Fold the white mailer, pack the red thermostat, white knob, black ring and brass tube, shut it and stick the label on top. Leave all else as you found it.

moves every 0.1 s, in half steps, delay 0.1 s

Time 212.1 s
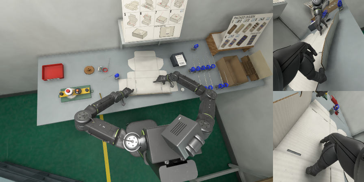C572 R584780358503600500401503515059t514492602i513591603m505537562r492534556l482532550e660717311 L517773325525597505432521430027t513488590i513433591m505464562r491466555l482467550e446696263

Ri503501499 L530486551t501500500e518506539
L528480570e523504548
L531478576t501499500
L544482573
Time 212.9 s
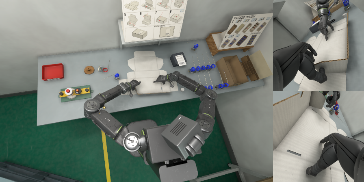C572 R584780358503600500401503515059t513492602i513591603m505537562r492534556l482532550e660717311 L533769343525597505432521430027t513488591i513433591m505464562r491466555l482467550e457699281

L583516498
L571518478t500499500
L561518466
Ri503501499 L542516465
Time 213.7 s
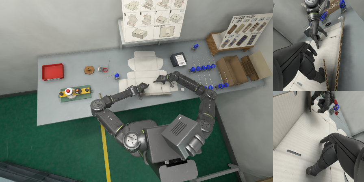C572 R584780358503600500401502515059t514492602i513591603m505537562r492534556l482532550e660717311 L549771338525597505432521430026t512488590i513433591m505464562r491466555l482467550e462711282

Rt494502500i503501499 L502382498t501500500e483432505
Ri503501499 L500402500e487436507
Ri503501499 L500440500e495462505
Ri503501499 Le498482502
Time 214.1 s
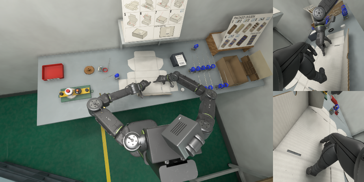C572 R584780358503600500401503515059t513492602i513591603m505537562r492534556l482532550e660717311 L549754337525597506432521430027t513488591i513433591m505464562r491466555l482467550e459701283

Ri503500499
hold
hold
hold
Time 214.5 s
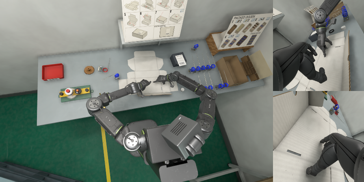C572 R584780358503600500401503515059t513492602i513591603m505537562r492534556l482532550e660717311 L549753337525597505432521430027t513488591i513433591m505464562r491466555l482467550e459700283

hold
hold
L500500502
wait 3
Ri503501499
Ri503501499
Ri503501499
Ri503501499 L487504515501500504500t500495500i500505500
Rt494502500i503501499 L457510541505502507500
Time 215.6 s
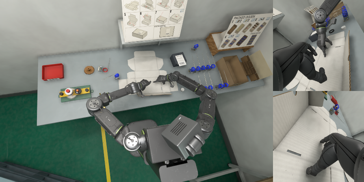C572 R584780358503600500401503515059t513492602i513591603m505537562r492534556l482532550e660717311 L548753338524597505432521430025t513487591i513434591m505464562r491466555l482467550e459700283

Ri503501499 L430514568509502513500i500505500
Ri503501499 L412518584511502514500i500502500
L407518589513502516500i500501500
L405518591513504516500t500499500
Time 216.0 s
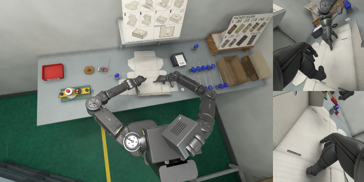C572 R584780358503600500401503515059t513492602i513591603m505537562r492534556l482532550e660717311 L538755348519598509430520432019t513483591i514439591m505464562r491466555l482467550e458697283

L403518592514504518500i500504499
L403518592514504518500i500501500
L407526589513504516500i500499500
L414544582513502514500
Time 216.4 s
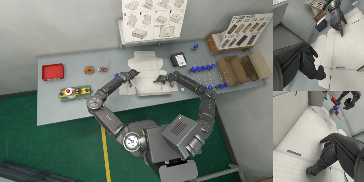C572 R584780358503600500401503515059t513492602i513591603m505537562r492534556l482532550e660717311 L520758366509598517426518435017t513482591i514440591m505464562r491466555l482467550e460698285

L427572567510502510500
L448600549
L467600529
L482572514503500504500
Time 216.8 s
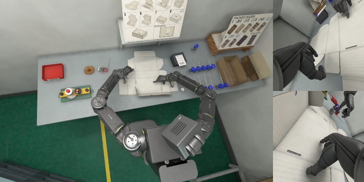C572 R584780358503600500401503515059t513492602i513591603m505537562r492534556l482532550e660717311 L510772375506598521425518437018t513482591i514439591m505464562r491466555l482467550e466709287

Rt493502500
hold
hold
hold
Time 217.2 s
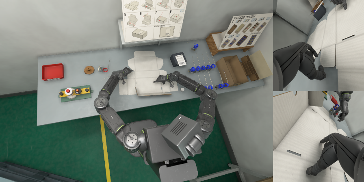C572 R584780358503600500401503515059t511492603i513591603m505537562r492534556l482532550e660717311 L509776376504597522424518437018t513482591i514439591m505464562r491466555l482467550e467712287

Ri502501499
Rt496502500
Rt497502500
Rt499502500
Rt500501500
Rt501501500
Rt502501500
hold
Rt503501500
Rt503501501
Rt504501501
Ri502500499
